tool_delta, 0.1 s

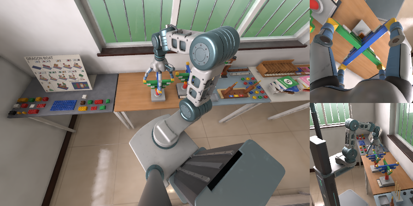R 27 550 510, 0 100 1, -100 0 -7, 160, tips 0 -97 156, 99 0 156, 0 98 156, -96 0 156. Base. Head -36 61. Camera 1529, 0 88 48, 100 0 0

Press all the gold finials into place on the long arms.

R502500504500500501500t500502500i505500496m500500499r502500500 B500500500
